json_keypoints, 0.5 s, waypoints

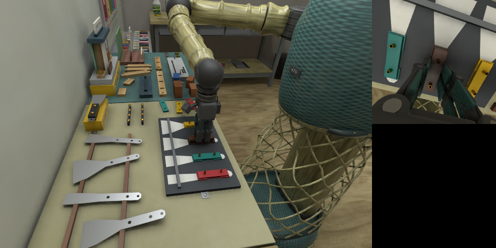R 563 69 46, 0 -1 -100, -7 -100 1, 25. Base. Camera 778 635 523, -21 -78 -59, -97 23 4
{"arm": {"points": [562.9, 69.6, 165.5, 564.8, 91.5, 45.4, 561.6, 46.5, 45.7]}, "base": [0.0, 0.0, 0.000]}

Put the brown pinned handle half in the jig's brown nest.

{"arm": {"points": [563.3, 68.9, 154.1, 564.9, 86.0, 34.0, 562.4, 50.7, 34.2]}}
